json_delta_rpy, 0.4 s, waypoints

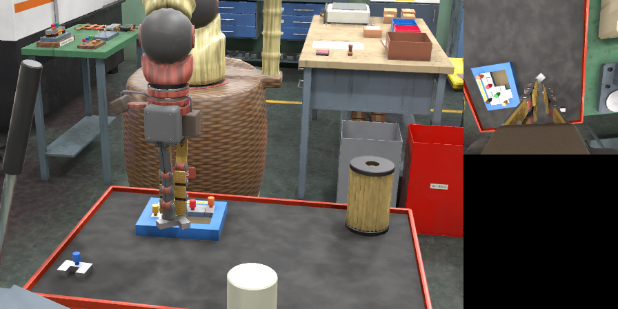R 664 66 102, 1 0 -100, 99 -12 1, 10. Camera 1613 264 559, -93 -10 -35, -11 99 1

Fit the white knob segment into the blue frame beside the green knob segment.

{"arm": {"position": {"x": -34.2, "y": 2.3, "z": 2.5}, "rotation": {"roll": 0.1, "pitch": 0.4, "yaw": -33.1}, "grip": 0.00}}
